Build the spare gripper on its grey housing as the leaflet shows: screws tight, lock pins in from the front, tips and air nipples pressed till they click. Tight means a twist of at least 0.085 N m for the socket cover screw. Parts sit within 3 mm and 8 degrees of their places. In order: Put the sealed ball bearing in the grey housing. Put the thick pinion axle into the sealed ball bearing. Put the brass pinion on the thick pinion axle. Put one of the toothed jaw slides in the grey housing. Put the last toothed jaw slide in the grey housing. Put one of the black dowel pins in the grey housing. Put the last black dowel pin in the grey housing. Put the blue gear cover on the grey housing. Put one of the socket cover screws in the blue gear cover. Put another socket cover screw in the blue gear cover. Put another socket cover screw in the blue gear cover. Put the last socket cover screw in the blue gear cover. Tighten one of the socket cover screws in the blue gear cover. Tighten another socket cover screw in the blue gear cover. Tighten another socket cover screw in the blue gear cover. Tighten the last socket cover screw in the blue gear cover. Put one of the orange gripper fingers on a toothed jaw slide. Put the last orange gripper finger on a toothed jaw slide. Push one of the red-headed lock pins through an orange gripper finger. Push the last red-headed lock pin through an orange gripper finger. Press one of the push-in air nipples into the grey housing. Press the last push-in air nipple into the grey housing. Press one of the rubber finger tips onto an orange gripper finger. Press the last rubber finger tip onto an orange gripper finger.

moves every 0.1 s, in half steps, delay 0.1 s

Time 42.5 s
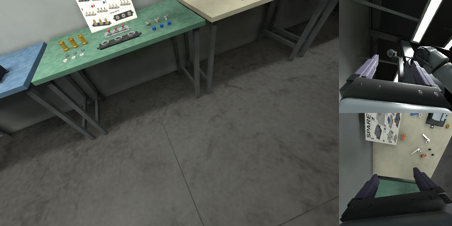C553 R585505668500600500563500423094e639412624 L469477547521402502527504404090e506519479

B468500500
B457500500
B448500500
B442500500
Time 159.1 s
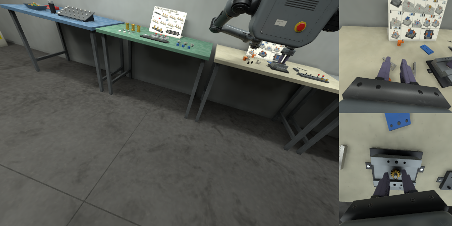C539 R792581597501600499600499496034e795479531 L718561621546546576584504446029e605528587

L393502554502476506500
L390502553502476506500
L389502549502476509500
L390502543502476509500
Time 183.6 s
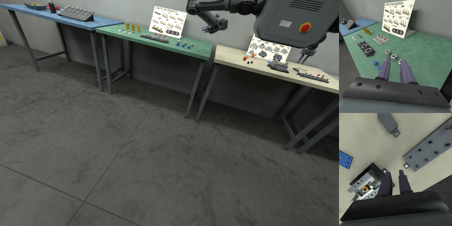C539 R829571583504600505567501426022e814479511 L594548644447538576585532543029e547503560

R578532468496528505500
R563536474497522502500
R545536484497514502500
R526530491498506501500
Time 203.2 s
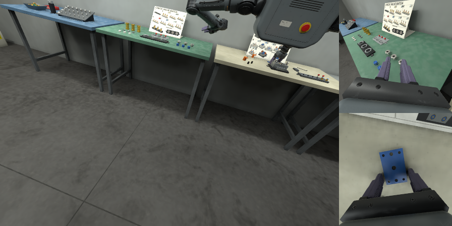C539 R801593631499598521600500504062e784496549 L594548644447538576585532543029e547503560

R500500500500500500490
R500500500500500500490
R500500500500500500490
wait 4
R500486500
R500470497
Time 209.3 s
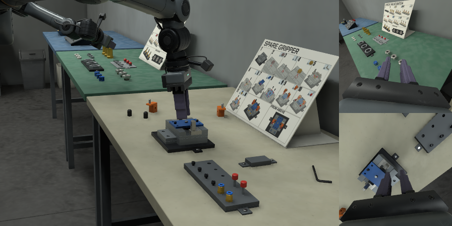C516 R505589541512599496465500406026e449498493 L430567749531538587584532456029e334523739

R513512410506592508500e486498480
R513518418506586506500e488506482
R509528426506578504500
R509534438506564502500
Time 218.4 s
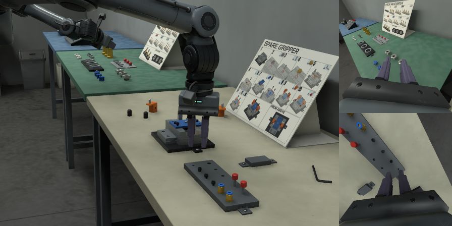C516 R512597502500600500401500517021e445502486 L430567749531538587584532456029e334523739

R504532484
R502522490
R502510496
R502504500
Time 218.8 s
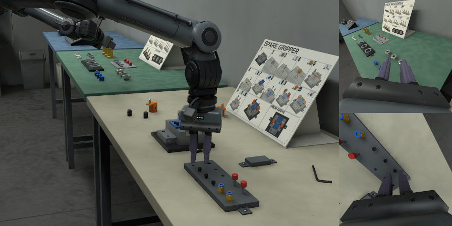C516 R513604498500600500402500520021e446505487 L430567749531538587584532456029e334523739

hold
hold
hold
R500510500
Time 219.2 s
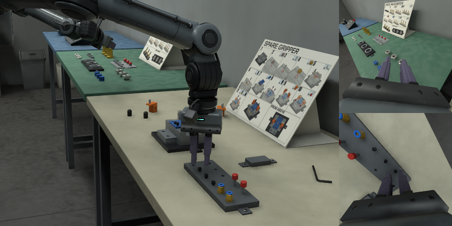C516 R513605498500600500402500519021e446506487 L430567749531538587584532456029e334523739

R498518500
R498518500
R500514500
R500508500
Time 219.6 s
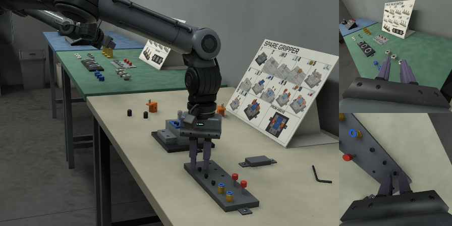C516 R513608498500600500402500519021e446507488 L430567749531538587584532456029e334523739

R500504500
hold
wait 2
R500500500500500500479
hold
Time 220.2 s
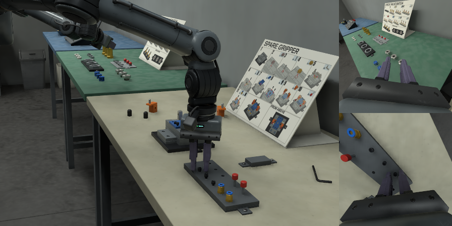C516 R513609498500600500402500519021e447508488 L430567749531538587584532456029e334523739

hold
hold
hold
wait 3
R500486500
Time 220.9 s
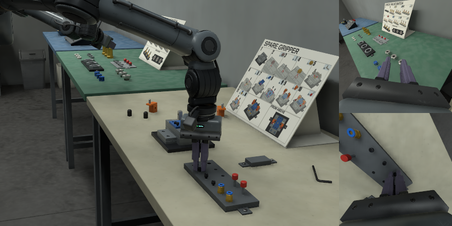C516 R513609498500600500402500519009e447508488 L430567749531538587584532456029e334523739

R500468502
R500450514500494500500e496472494
R500440530500488502500e500466500
R501438554500480502500e504468508
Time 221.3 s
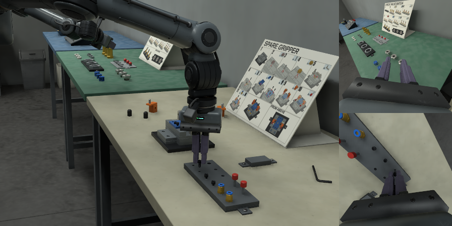C516 R513603499501600500402501518009e446504487 L430567749531538587584532456029e334522739

R501444576500474500500e510470518
R501452588500470500500e516474526
R501464596500468502500e522478536
R501476598500470502500
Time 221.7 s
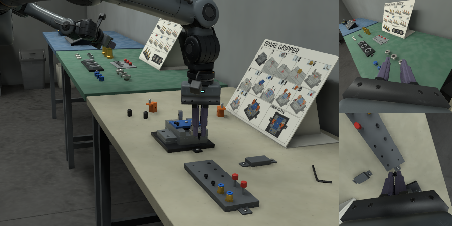C516 R513590514501600500400501499009e447498490 L430567749531538587584532456029e334523739

R501484600500470500500
R499490600500468500500
R499496600500468500500
R501502600500470500500
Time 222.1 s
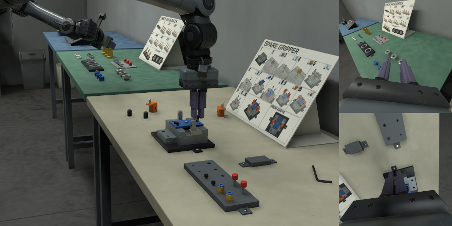C516 R513586536500600499403500475009e453495500 L430567749531538587584532456029e334523739

R501508600500470500500
R501514592500474500500e525500570
R501520580502476500500e521502566
R501524562502482500500
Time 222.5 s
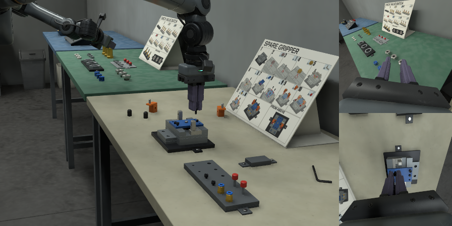C516 R513588557500600499411500455009e459495514 L430567749531538587584532456029e334523739

R501524548500488500500
R500520532500494500500
R500516518
R502510506
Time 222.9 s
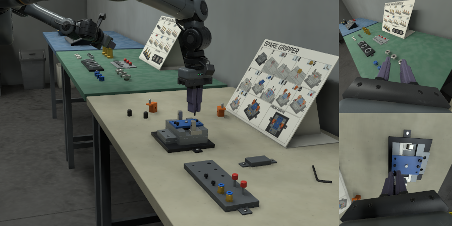C516 R513593569500600499416499446009e462497524 L430567749531538587584532456029e334523739

hold
R500502500
hold
hold
hold
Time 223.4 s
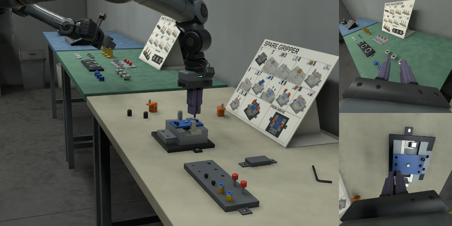C516 R513594569500600500416500446009e462498524 L430567749531538587584532456029e334523739

R500504500
R500506500
R500508500500508498500
R500508500500516498500
R500508498500522500500
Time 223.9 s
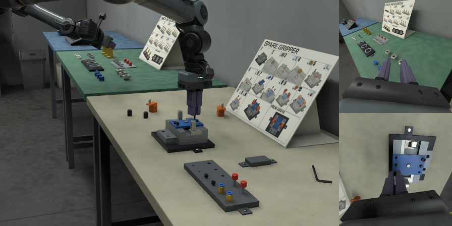C516 R513595569500600500415500448009e462499524 L430567749531538587584532456029e334523739

R502506500500524500500
R502506500500522500500
R500508500500516500500
R500508500500510500500
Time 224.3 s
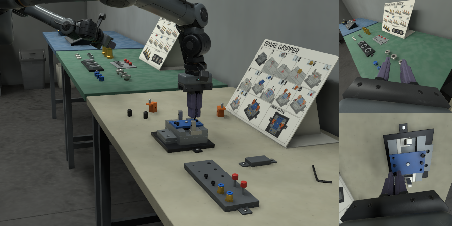C516 R514597569500600500407500463009e462501524 L430567749531538587584532456029e334523739

R500506500500506500500
hold
hold
R500502500500500500510
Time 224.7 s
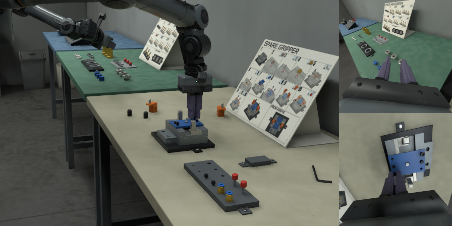C516 R514598569500600500405500468009e462502524 L430567749531538587584532456029e334523739

R500502500500500500508
hold
hold
hold
hold
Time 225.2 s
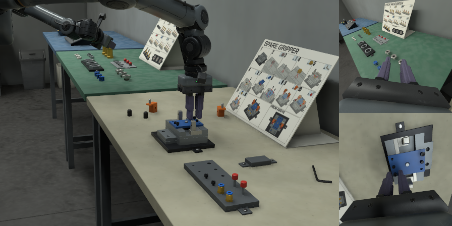C516 R514598569500600500405500468019e462502524 L430567749531538587584532456029e334523739

hold
hold
R500486496500500500505
R500470488
R502462464500508500500
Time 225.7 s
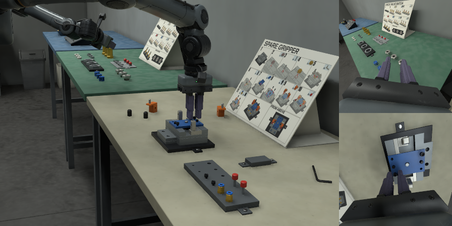C516 R514597569500600500405500468017e462501524 L430567749531538587584532456029e334523739

R501464438500514500500
R503470414500518500500
R503478400500520502500e477486434
R503486394500522502500e475490436
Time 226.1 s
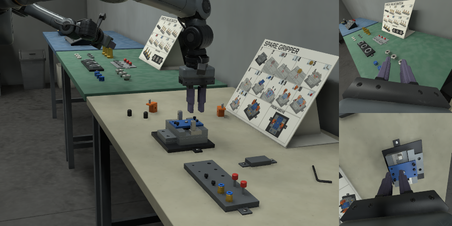C516 R514589557500600500403500477022e459498514 L430567749531538587584532456029e334523739

R503494394500522500500e473496438
R503500394500520500500
R503504394500520500500
R503510394500520500500
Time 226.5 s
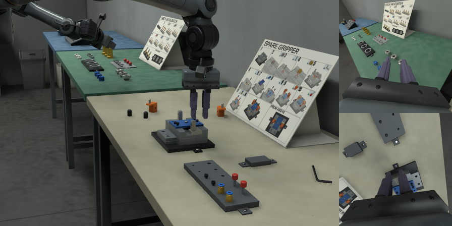C516 R515588533500600500400500493022e453496500 L430567749531538587584532456029e334523739

R503516394500520500500
R503522396498518500500
R503528398498518500500
R503534408500516498500
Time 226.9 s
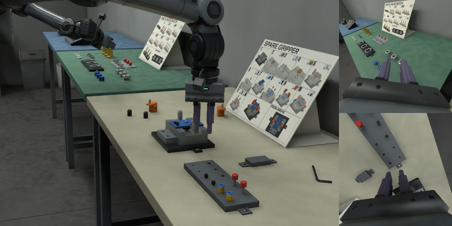C516 R515591510500600500400500508022e448500491 L430567749531538587584532456029e334523739

R503540418500514498500
R501542436500510500500e500514500
R501542456500506500500
R504532476
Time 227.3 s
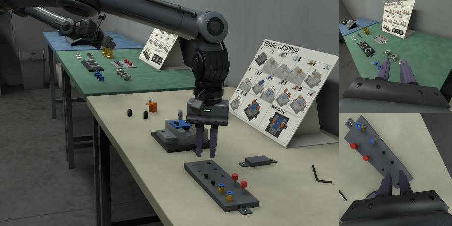C516 R516599492500600500402500518022e447504488 L430567749531538587584532456029e334523739

R500524486
R500512494
hold
hold
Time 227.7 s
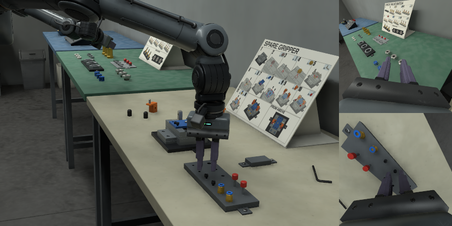C516 R516605488500600500402500519022e448506489 L430567749531538587584532456029e334523739

R502500500
hold
hold
R498510498
R498518498
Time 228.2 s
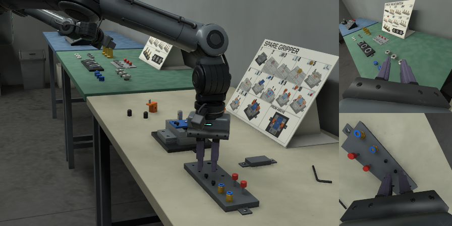C516 R516605488500600500402500519022e448506489 L430567749531538587584532456029e334523739

R498520500
R500516502
hold
R500502500
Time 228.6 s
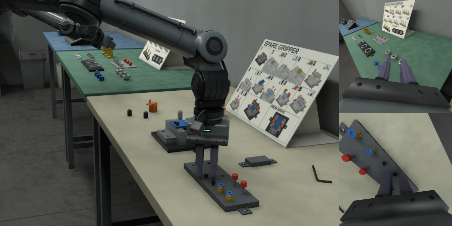C516 R516609488500600500402500519022e448508490 L430567749531538587584532456029e334523739

R500502500
hold
hold
hold
R500500500500500500479
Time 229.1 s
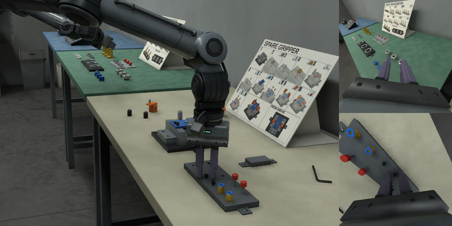C516 R516609488500600500402500519022e448509490 L430567749531538587584532456029e334523739

hold
hold
hold
hold
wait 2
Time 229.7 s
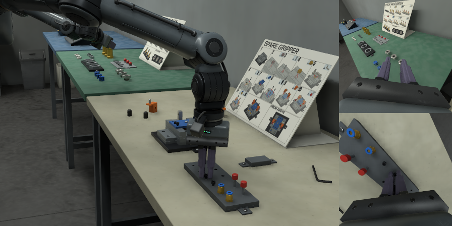C516 R516609488500600500402500519009e448509490 L430567749531538587584532456029e334523739

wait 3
R500484500
R500466504
R502446514500496500500
R500434528500490500500
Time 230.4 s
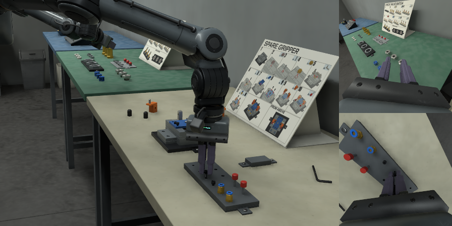C516 R516606489500600500402500519009e447507489 L430567749531538587584532456029e334523739

R501430552500480500500
R501436570500474502500
R501448586500470502500
R501458596500470502500
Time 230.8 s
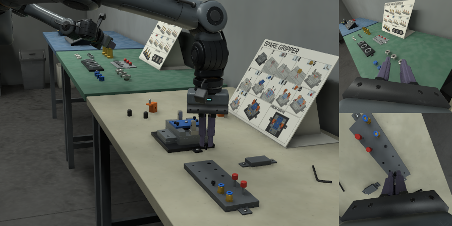C516 R516591499500600500400500506009e447500488 L430567749531538587584532456029e334523739

R501470600500468500500e518474532
R501480602500468500500
R499490602500468502500
R501498604500468502500
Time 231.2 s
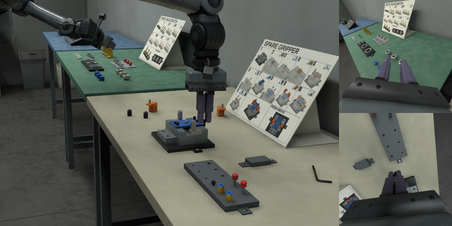C516 R516584520500600500402500482009e450495495 L430567749531538587584532456029e334523739

R501506604500468500500
R501512600500470500500
R501520592502472500500
R501526582502476500500e521502558
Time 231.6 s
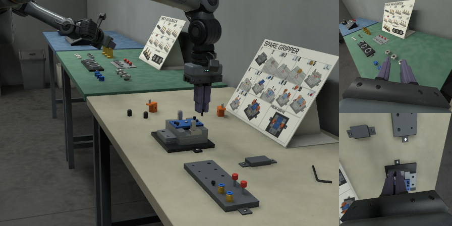C516 R516585543500600499409499459009e457495507 L430567749531538587584532456029e334523739

R501532564500482500500e517508550
R501532546500488500500
R500528526
R500520514
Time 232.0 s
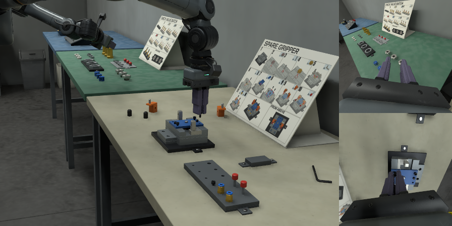C516 R517591558499600500416499446009e460497518 L430567749531538587584532456029e334523739

R500512506
hold
hold
R500500500
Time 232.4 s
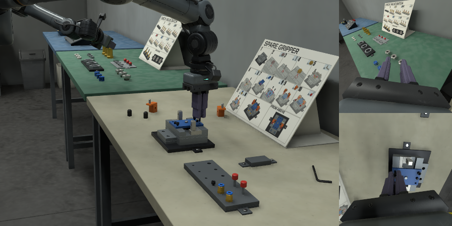C516 R517594560499600500416499446009e461499520 L430567749531538587584532456029e334523739

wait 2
R500504500
R500508500500502500500
R500508500500508498500
R500508500500516498500
R502506500500522500500
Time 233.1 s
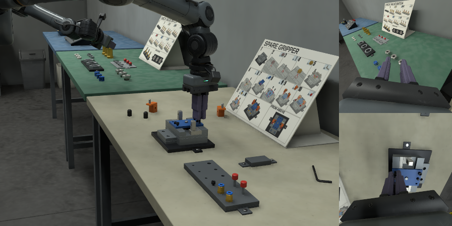C516 R517596560500600500415500448009e461499520 L430567749531538587584532456029e334523739

R502506500500524500500
R500508502500520500500
R500508500500516500500
R500506500500512500500
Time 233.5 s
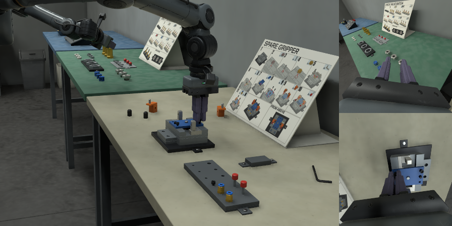C516 R517597560500600500407500462009e461501520 L430567749531538587584532456029e334523739

R502506500
hold
hold
R500502500500500500510
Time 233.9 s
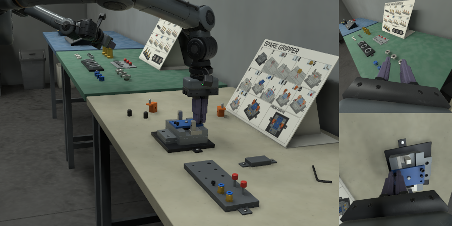C516 R517598560500600500405500468009e461502520 L430567749531538587584532456029e334523739

R500502500500500500508
hold
hold
hold
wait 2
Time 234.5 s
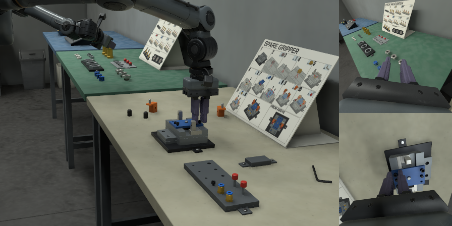C516 R517598560500600500405500468017e461502520 L430567749531538587584532456029e334523739

hold
R500486498500500500505
R500472494500502500500
R502460476500508500500
R501456452500516500500
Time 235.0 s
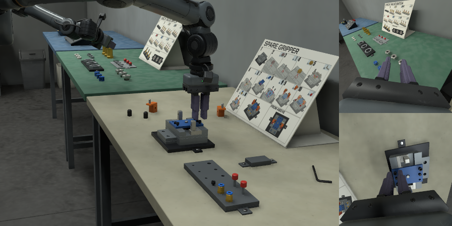C516 R517594559500600500405500469017e461501519 L430567749531538587584532456029e334523739

R503460430500524500500
R503468412500528500500e479480446
R503478404500528500500
R501486402500528500500
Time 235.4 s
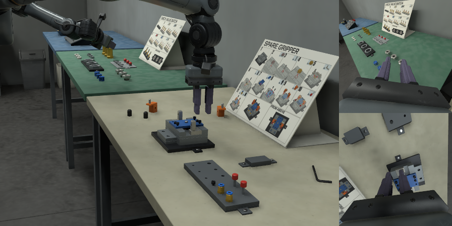C516 R518586542500600500401500487022e457497509 L430567749531538587584532456029e334523739

R503494400500530500500
R503498400500530500500
R503504400500528500500
R503510402500526500500
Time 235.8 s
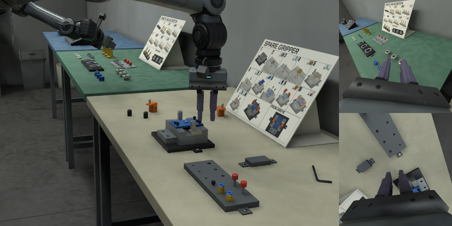C516 R518585520500600500400500509022e452497497 L430567749531538587584532456029e334523739

R503516402500526500500
R503520404500526500500
R503528406498526500500
R503536408498526500500
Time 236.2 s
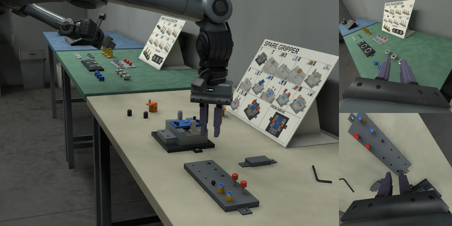C516 R519589499500600501404500529022e449500491 L430567749531538587584532456029e334523739

R503542422500522500500e504520504
R501546434500516500500
R503544452498510498500
R502542466498506498500
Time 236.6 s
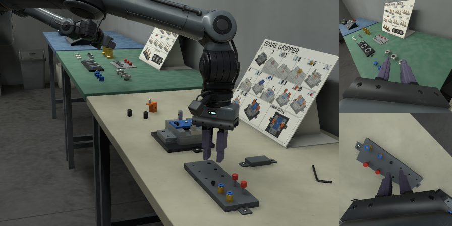C516 R519598483500600500410500543022e449505492 L430567749531538587584532456029e334523739

R502532482
R500522490500500500500
R502512496
hold
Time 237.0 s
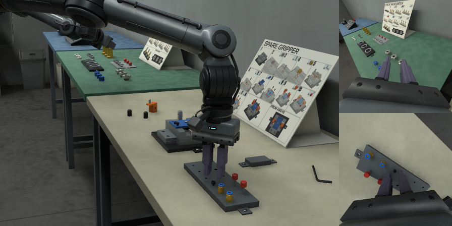C516 R519605479500600500410500544022e450510494 L430567749531538587584532456029e334523739

hold
hold
R500510500
R498520500
R498520500
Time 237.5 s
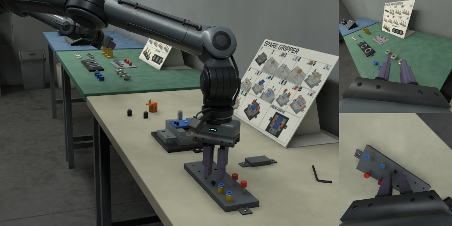C516 R520606479500600500410500544022e451511494 L430567749531538587584532456029e334523739

R500514500
R500508500
R500504500
hold
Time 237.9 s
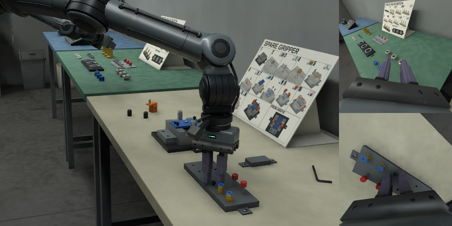C516 R519609479500600500410500544022e451513495 L430567749531538587584532456029e334523739

hold
hold
R502500500500500500479
hold
R500500500
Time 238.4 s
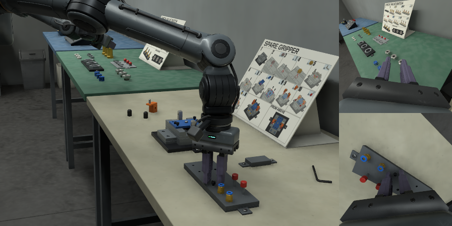C516 R520609479500600500410500544022e451513495 L430567749531538587584532456029e334523739

hold
hold
hold
hold
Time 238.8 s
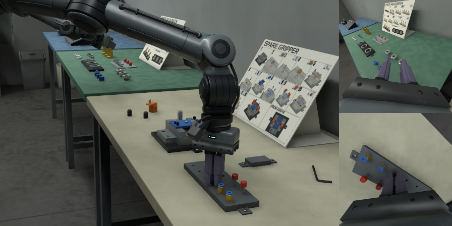C516 R520609479500600500410500544009e451513495 L430567749531538587584532456029e334523739

hold
R500484500
R498466504
R494450518500490500500
R490442536500480500500
